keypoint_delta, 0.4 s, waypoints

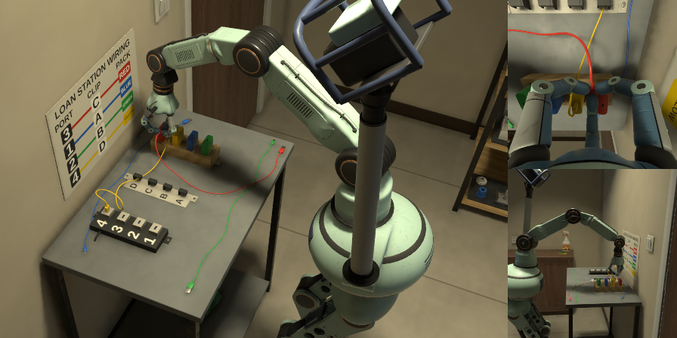R -206 1339 1486, -5 99 -14, -62 8 78, 10, tips 0 -13 132, 12 7 133, -11 6 131. Base. Camera 1435, 4 70 71, 100 -5 0

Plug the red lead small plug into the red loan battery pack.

R482511507494501508507500492t500502498i497497498m501500499
